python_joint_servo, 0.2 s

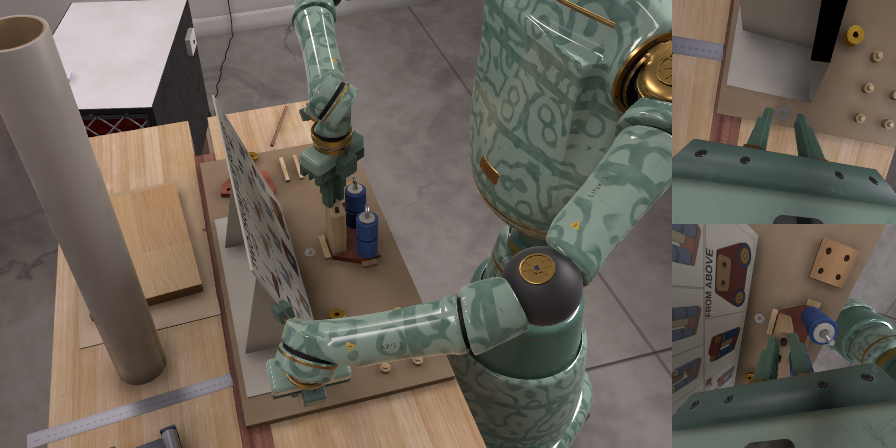R joints 83 27 -100 105 -133 96 -64, 405 -91 130, 1 -2 -100, -90 -43 0, 17. L joints 69 30 -84 51 122 -80 -58, 558 225 57, -4 -35 -93, -100 9 0, 32. Torso joints 442. Base. Camera 679 791 959, -21 -68 -70, -94 33 -3
right.servo_j([1.445, 0.472, -1.740, 1.832, -2.315, 1.670, -1.118])
right.gripper.move(0.017)
left.servo_j([1.207, 0.522, -1.464, 0.884, 2.131, -1.403, -1.014])
left.gripper.move(0.032)
torso.move(0.442)
base.move(0.000, 0.000, 0.000)

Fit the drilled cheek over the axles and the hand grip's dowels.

right.servo_j([1.459, 0.477, -1.735, 1.841, -2.306, 1.680, -1.121])
left.servo_j([1.207, 0.523, -1.464, 0.885, 2.131, -1.403, -1.014])
